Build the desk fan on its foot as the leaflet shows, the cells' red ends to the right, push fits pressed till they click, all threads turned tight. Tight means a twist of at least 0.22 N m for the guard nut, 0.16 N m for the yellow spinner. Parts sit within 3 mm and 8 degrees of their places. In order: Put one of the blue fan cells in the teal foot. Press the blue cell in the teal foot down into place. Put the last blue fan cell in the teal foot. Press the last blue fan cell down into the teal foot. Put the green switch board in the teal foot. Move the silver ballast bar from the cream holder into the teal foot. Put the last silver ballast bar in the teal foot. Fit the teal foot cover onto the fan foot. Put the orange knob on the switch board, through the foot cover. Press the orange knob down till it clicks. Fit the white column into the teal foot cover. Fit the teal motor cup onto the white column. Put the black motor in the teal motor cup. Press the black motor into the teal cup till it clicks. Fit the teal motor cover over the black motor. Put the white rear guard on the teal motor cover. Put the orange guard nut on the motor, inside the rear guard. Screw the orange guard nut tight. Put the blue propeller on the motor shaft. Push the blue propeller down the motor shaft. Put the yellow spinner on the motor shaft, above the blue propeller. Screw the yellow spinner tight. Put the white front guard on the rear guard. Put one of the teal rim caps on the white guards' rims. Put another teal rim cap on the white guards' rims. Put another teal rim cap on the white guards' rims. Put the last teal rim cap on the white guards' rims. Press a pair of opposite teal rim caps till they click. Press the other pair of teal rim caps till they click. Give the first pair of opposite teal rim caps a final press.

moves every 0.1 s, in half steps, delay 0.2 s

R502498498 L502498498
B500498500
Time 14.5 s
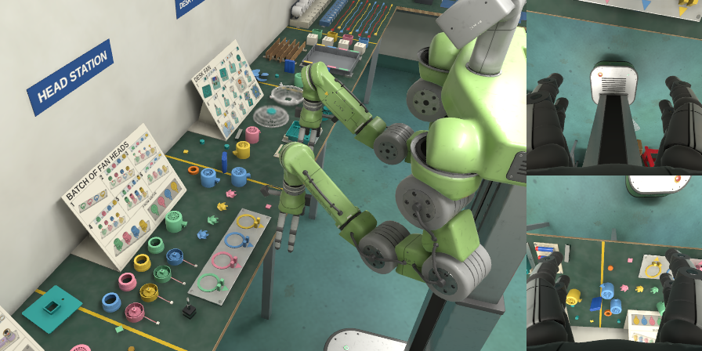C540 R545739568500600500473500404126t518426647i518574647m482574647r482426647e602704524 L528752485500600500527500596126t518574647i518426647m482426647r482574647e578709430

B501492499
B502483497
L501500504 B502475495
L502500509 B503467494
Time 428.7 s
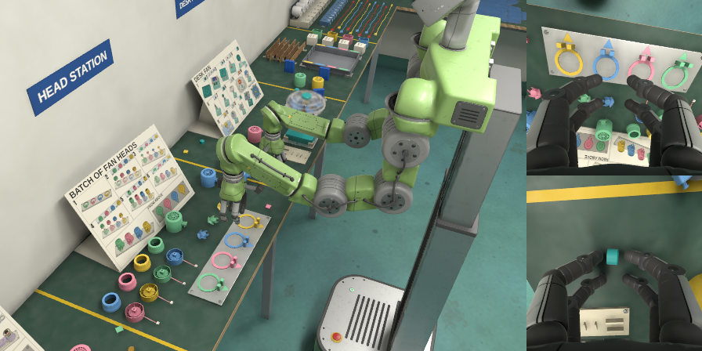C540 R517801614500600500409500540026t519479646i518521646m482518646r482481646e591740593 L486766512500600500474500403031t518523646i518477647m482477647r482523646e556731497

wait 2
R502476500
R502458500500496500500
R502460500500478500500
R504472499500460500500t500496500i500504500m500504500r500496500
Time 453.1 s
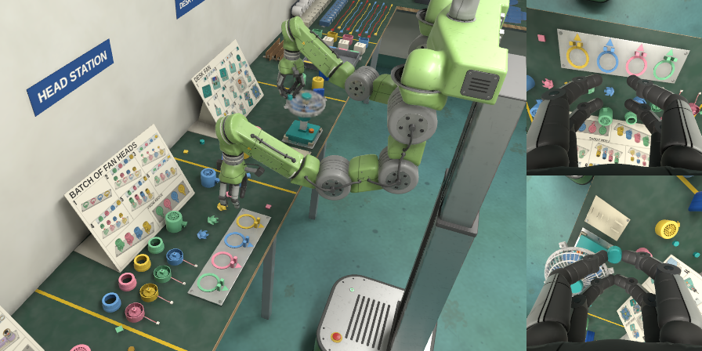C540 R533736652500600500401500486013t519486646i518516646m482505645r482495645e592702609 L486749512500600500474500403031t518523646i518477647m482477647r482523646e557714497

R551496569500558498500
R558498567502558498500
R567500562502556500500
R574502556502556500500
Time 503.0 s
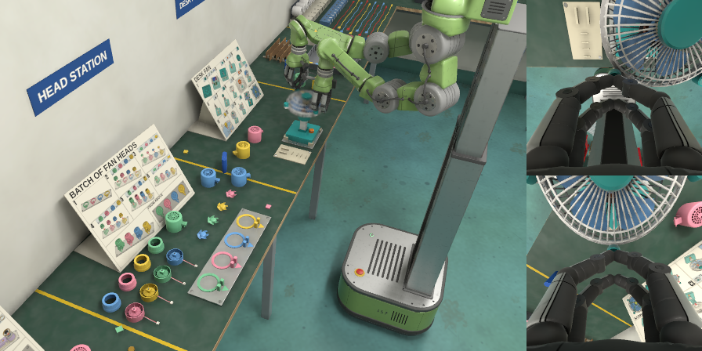C540 R542754699499600500408499462000t519494646i518506646m482506646r482494646e616701678 L565755652499600500539500592000t518504645i518493646m482494646r482506646e613705594

hold
R502506500 L502508498m500531481r500469481
R502512500t500521489r500529482 L502512498
R502516500 L502518498t500479488
R502522500 L500522498
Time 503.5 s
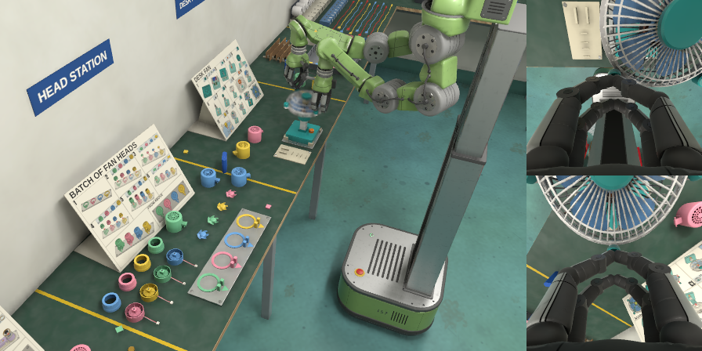C540 R542755699499600500408499462000t519496645i518506645m482505645r482495645e616701678 L564755652500600500539500592000t518503645i518493645m482495645r482505645e613705594

R502524500 L500524498
R502524500i500469481 L501526496
hold
L501524496
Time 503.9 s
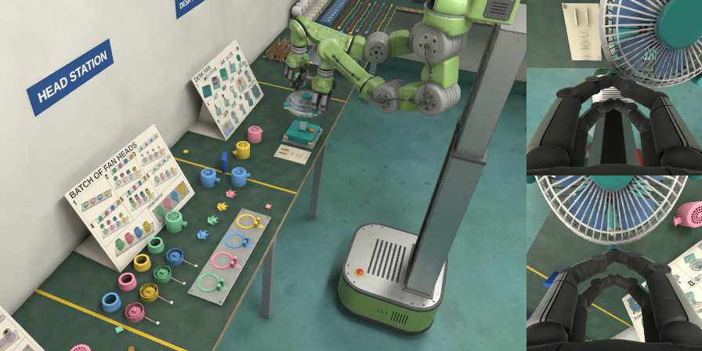C540 R542755699498600500408499462000t519497645i518506645m482505645r482495645e616701679 L565755652499600501539499592000t518502645i518493645m482496646r482505646e613706594

R502518500 L501516496
R504512501 L501510496
R502506500 L501506496
R502500498 L503500496
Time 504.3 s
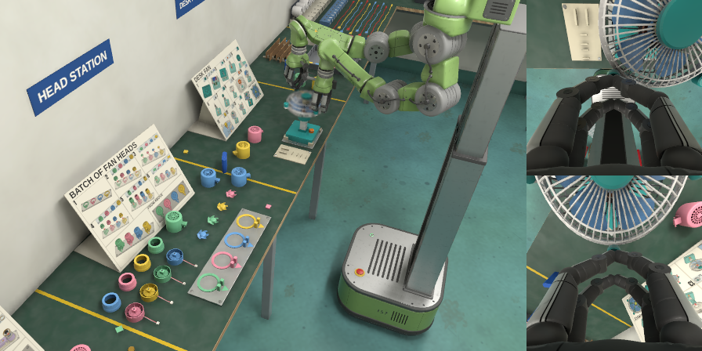C540 R542755699499600500408499462000t519496645i518506645m482505645r482495645e616701679 L565755652498600501539499592000t518503645i518493645m482496646r482505646e613706594

L503500496
R504500499
hold
Li500531481
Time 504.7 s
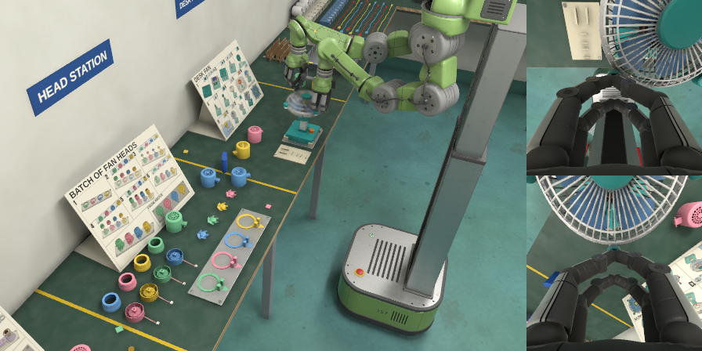C540 R542755699499600500408499462000t519496646i518506646m482505645r482495645e616702679 L564755652500600500539500592000t518503645i518493645m482496646r482505646e613705594

R502498498 L502498498
R502482498 L502480498500498500500
R504460499500502500500 L500458498500494500500
R512436502500512500500t500521488 L500444498500476500500m500531480
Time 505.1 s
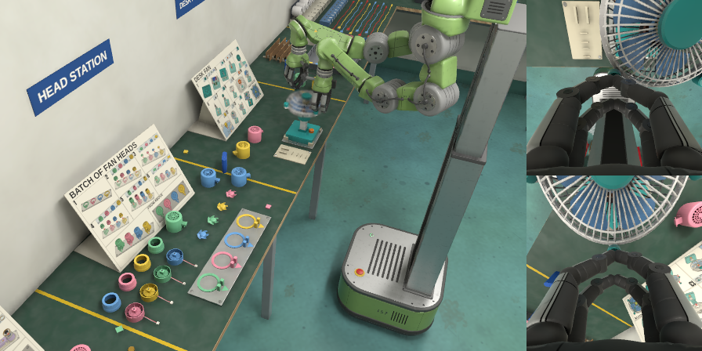C540 R542755699499600500408499462000t519497646i518506646m482505645r482495645e616702678 L564755652500600500539500592000t518503645i518493646m482496646r482505646e613705594

R527428509500524500500 L500440498500456500500
R556454515500536500500 L496442497500446500500
R582486517500544498500 L491446496500442500500
R595502503500548498500 L482454496500442500500
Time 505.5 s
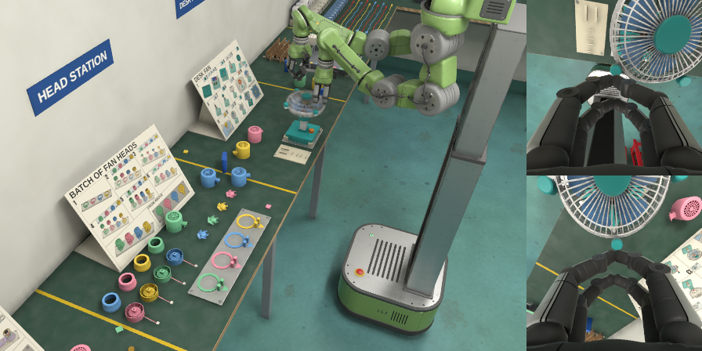C540 R544745700499600500405499468000t519497646i518506646m482505645r482495645e618698679 L564746652500600500527500596000t518503645i518493646m482496646r482505646e613701595

R597504483500550498500t500517490i500473484m500475485r500525485 L475462495500442500500t500483490i500527484m500527483r500472483
R588498457498550498500t500510494i500482491m500484492r500516492 L467478493498442500500t500490494i500518491m500518490r500482490
R575496442498548498500t500503497i500492496m500494497r500506497 L461490492500442500500t500497498i500508497m500508496r500492496
R551520447500538498500t500500499i500497499m500499499r500501499 L458500494500442500500t500500499i500503499m500503498r500497498e478476508
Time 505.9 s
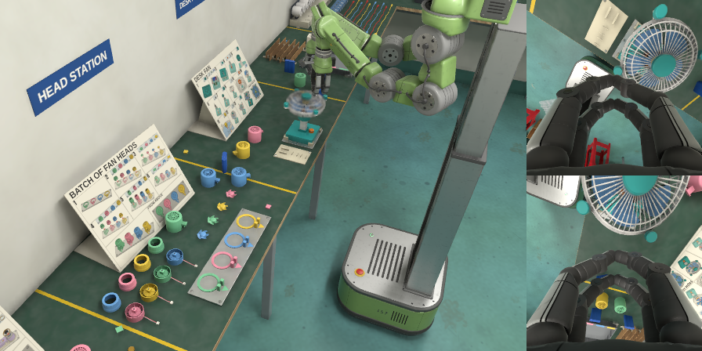C540 R564741701499600501400499505000t519497646i518506646m482505645r482495645e633704676 L560734651500600501478499597000t518503645i518493646m482496646r482505646e609696597

R530546463500530498500i500498499m500499499r500501499 L460506498500442500500i500502499
R514550480498520498500t500501499 L461506502500442502500t500499499m500503498
R506540493498510500500 L462506505500440502500
R502520498500504500500 L464504509502440500500e473498515
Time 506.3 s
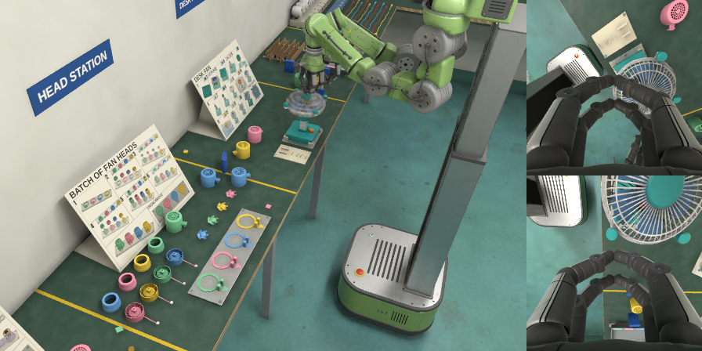C540 R575745690499600501406499534000t519494646i518507646m482506646r482493646e645710670 L551733651501600500438500578000t518505646i518493646m482494646r482507646e604693599

L465502509502442500500
L467498510500442502500t500498499r500496499
L467496514500442502500
Rt500502499 L468494518500442500500
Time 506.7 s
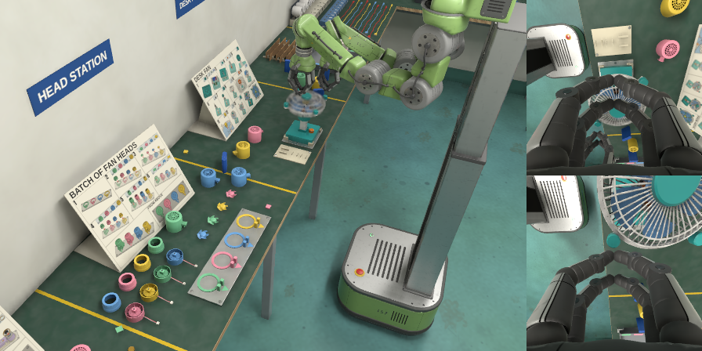C540 R576751690499600501408499539000t519493646i518507646m482506646r482493645e646714670 L542735653501600500410501543000t518506646i518492646m482494646r482507646e597693603

Ri500497499m500497499 L469494520502442500500
R500500500r500503499 L471492523502442502500
L473492525500442502500r500497498
L476494530500442500500i500503499
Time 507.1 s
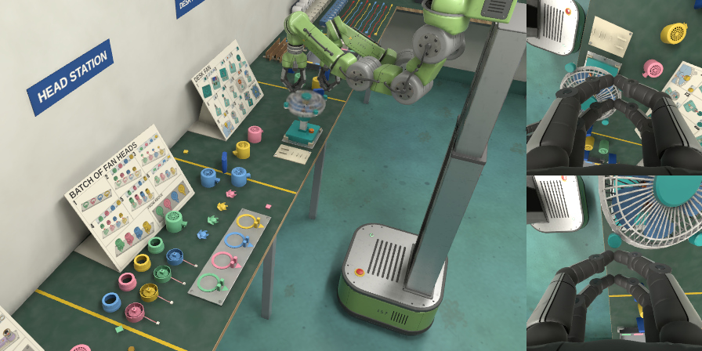C540 R576751690499600501408499539000t519493645i518507646m482506646r482493645e646714670 L535734657501600500400501499000t518506646i518492646m482494646r482507646e591692608

Rt500503499 L476498530502440500500
L478510528502440502500
L483524525500442502500
L488536518500442500500t500497499
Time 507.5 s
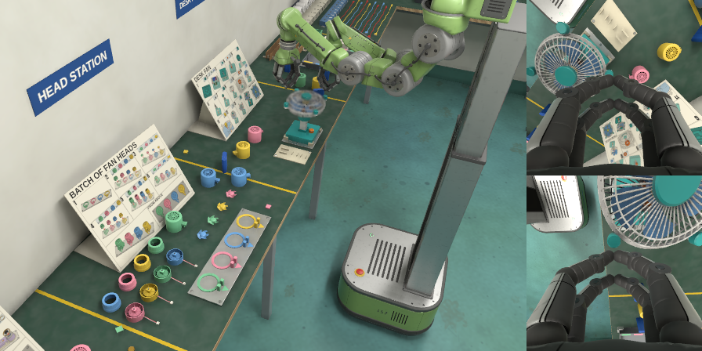C540 R576751690499600501408499539000t519493645i518507646m482506646r482493646e646714670 L528733663501600500410501456000t518506646i518492646m482494646r482507646e584690614

L492546511502442500500
L495548505502446502500
L500544502502454502500
L502540498502466500500
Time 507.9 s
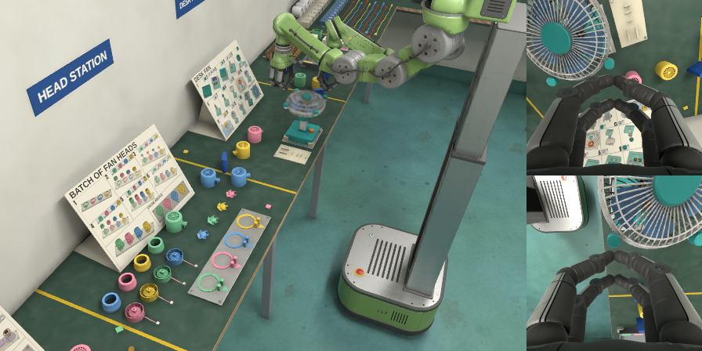C540 R576751690499600501408499539000t519494646i518507646m482506646r482493646e646714670 L525741668501600500438500422000t518505646i518492646m482494646r482507646e581692617

L502532498502478500500t500498499
L502518498
Rm500496499 L502504498500496500500
Rr500504499
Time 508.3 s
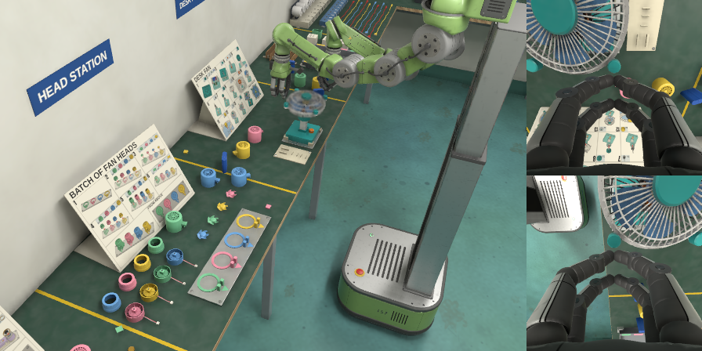C540 R576751690499600501408499539000t519494646i518507646m482506646r482493646e646714670 L525750669500600500461500408000t518505646i518492646m482494646r482507646e582695617

hold
R501500496 L503498496
R500502492 L507500495
R496504487 L512504492
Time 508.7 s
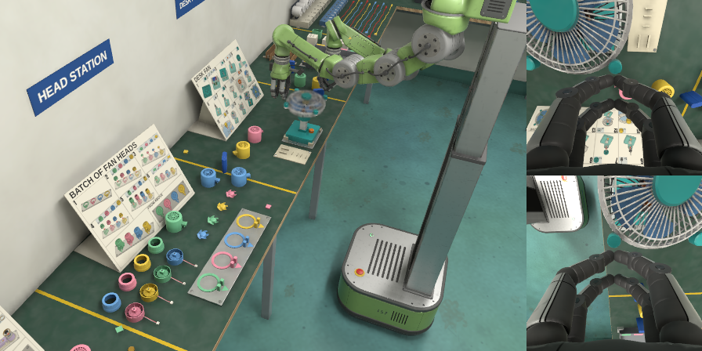C540 R576751690500600501408499539000t519494646i518507646m482506646r482493646e646714670 L525751669501600500463500407000t518505646i518492646m482494646r482507646e582695617

R495506485498500500500 L512508492500502502500
R495508487e494498499 L512510492
R498510491e496500497 L509508496500500500500
R501508496e500502500 L505508497
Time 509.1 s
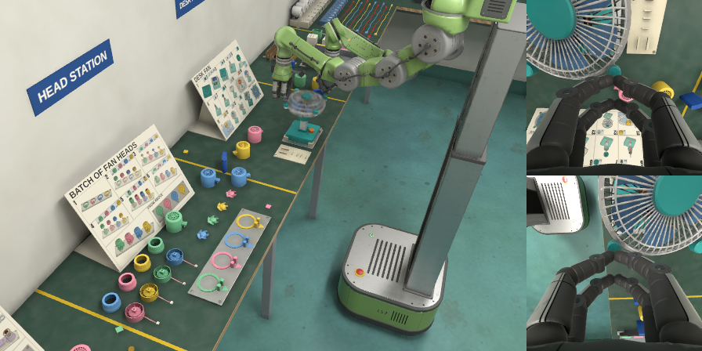C540 R575752687500600500408500539000t519494646i518507646m482506646r482493646e646715670 L527752668500600500462500407000t518505646i518492646m482494646r482507646e583698616

R502506498 L502508498
R502506498 L500506498
R502504498
R502504498 L503502496t500494497i500509496m500509496r500491496
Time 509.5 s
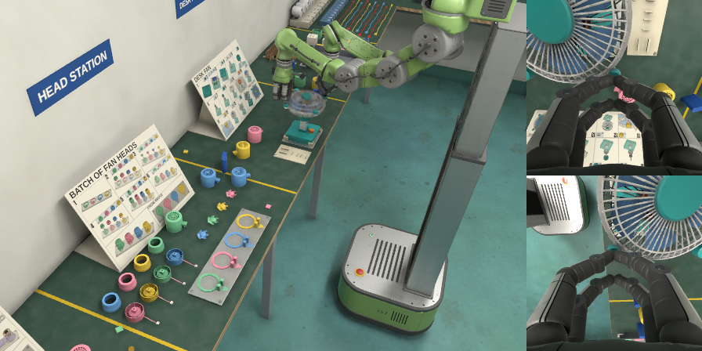C540 R574754687500600500408500539000t519494646i518507646m482506646r482493646e646715669 L527754668500600500462500407000t518505646i518492646m482494646r482507646e584699615

Rt500510496i500486493m500486493r500514493 Lt500485493i500520490m500521489r500479489
Rt500518490i500475485m500475485r500525485 Lt500478487i500530481m500531480r500469480
Rt500521488i500470481m500470481r500530481 L500502498t500479488m500530481r500469481
Li500530482
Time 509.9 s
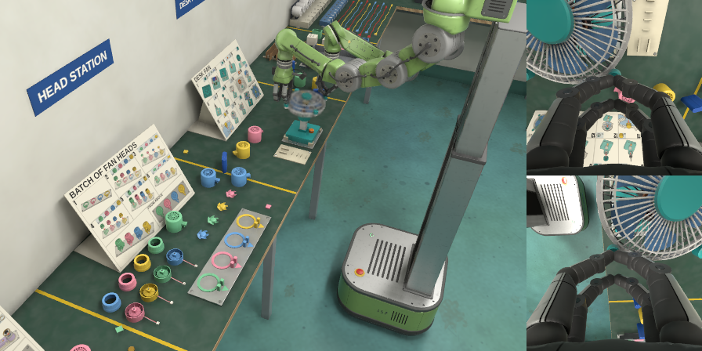C540 R574755687500600500408500539000t519495645i518506645m482505646r482494645e646715669 L527755668500600500462500407000t518504645i518493645m482495645r482506645e584699616

Rt500520489 Lm500530481
R502504498 L502504498
R502508498 L502508498t500480488
R502514498t500521489i500470482r500529482 L503514496r500469481
R502518498 L503518496t500479488m500531481
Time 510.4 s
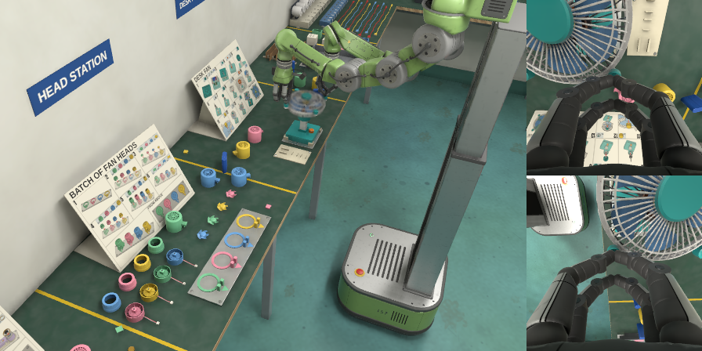C540 R574755687499600500408500539000t519496645i518506645m482505645r482495645e646715669 L527755668500600500462500407000t518503645i518493645m482496645r482505645e584698616

R502522500 L500524498
R500524500 L500526498
hold
hold
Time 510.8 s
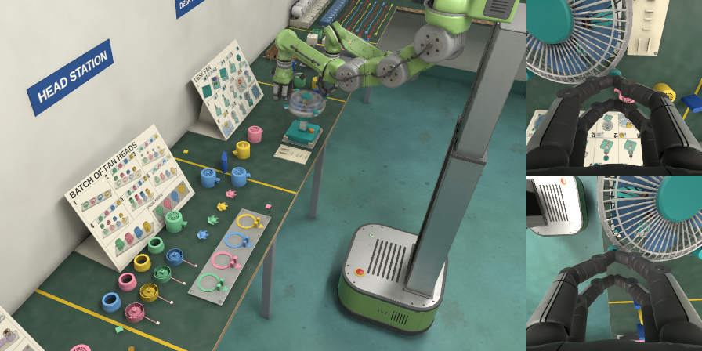C540 R574755687498600500408499539000t519497645i518506645m482505645r482495645e646716669 L527755668500600500462500407000t518503645i518493645m482496646r482505646e583698616

R500522500 L501524496
R500516500 L503518496r500468480
R500510498 L503512496
R502504498 L502506498
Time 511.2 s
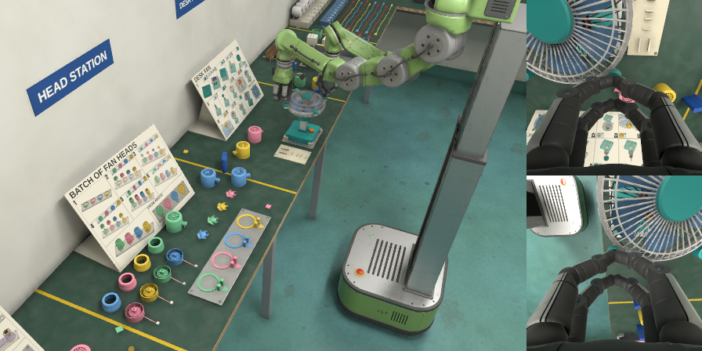C540 R574755687498600499408499539000t519497645i518506645m482505645r482495645e646716670 L527755668500600500462500407000t518503645i518493645m482496646r482505646e583698616

R502500498 L502502498
hold
Ri500469481
hold
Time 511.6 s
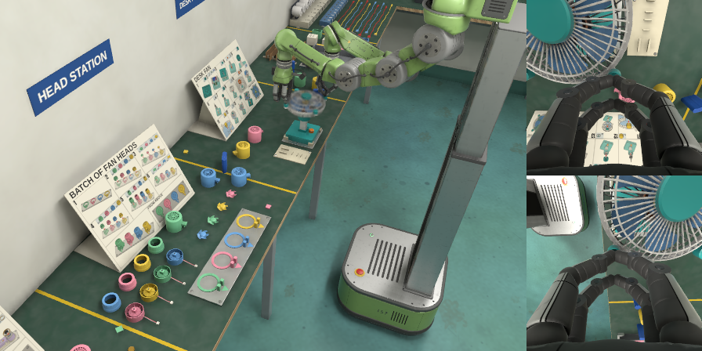C540 R574755687500600499408500539000t519496645i518506646m482505645r482495645e646716669 L527755668500600500462500407000t518503645i518493645m482496646r482505646e584698616

hold
R502494498 L503494496e500512502
R502488500 L500488498e497510504
R503482505 L496480501i500531481e491494502
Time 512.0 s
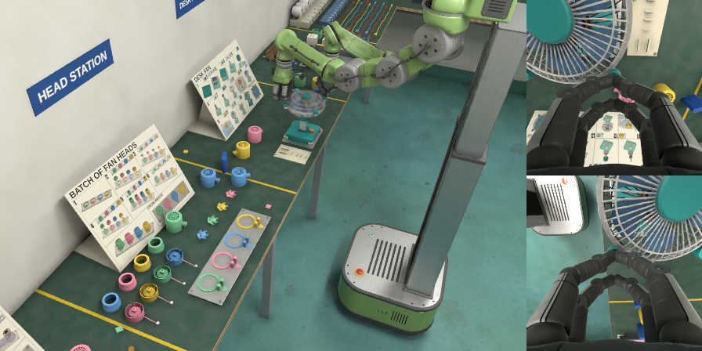C540 R574755687500600500408500539000t519497646i518506646m482505645r482495645e646716669 L527755668500600500462500407000t518503645i518493645m482496646r482505646e584698616

R506478509e498492502 L494478501e491480506
R510486510e504482503 L494486501e493488503
R508494510e506482501 L493494503
R507498506 L496496501
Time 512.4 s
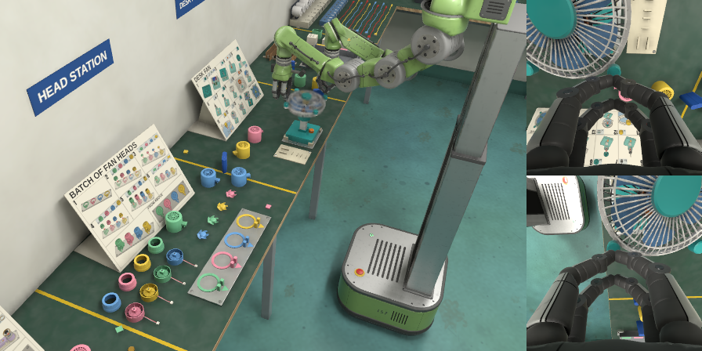C540 R575752688500600500408500539000t519496646i518506646m482505645r482495645e646715670 L526752668500600500462500407000t518503645i518493646m482496646r482505646e583698616

hold
Rt499514491i500477487m500479488r500521488 Lt500486492i500523488m500523487r500477487
Rt500507496i500487494m500489495r500511495 Lt500493496i500513494m500514493r500486493
Rt500500499i500497499m500498499r500501499 Lt500500499i500503499m500504498r500496498
